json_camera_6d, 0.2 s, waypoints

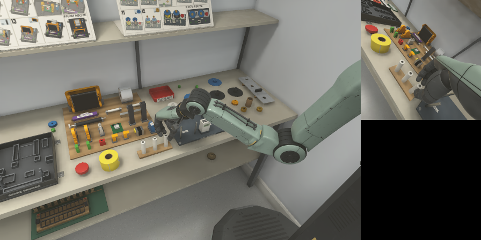R -60 61 926, -6 74 67, -75 -48 46, 22, tips 20 35 148, 30 77 150, 8 76 150, -13 48 80. Base. Camera 747, 6 -74 -67
{"arm": {"position": [-0.060, 0.061, 0.926], "rotation": [-0.660, 0.473, -0.583, -0.748, -0.476, 0.461], "gripper": 0.022, "thumb": [0.020, 0.035, 0.148], "index": [0.030, 0.077, 0.150], "middle": [0.008, 0.076, 0.150], "ring": [-0.013, 0.048, 0.080]}, "base": [0.000, 0.000, 0.000]}

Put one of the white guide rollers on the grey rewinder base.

{"arm": {"position": [-0.060, 0.069, 0.933], "rotation": [-0.661, 0.472, -0.584, -0.748, -0.478, 0.461], "gripper": 0.022, "thumb": [0.020, 0.035, 0.148], "index": [0.030, 0.077, 0.150], "middle": [0.008, 0.076, 0.150], "ring": [-0.013, 0.049, 0.080]}, "base": [0.000, 0.000, 0.000]}
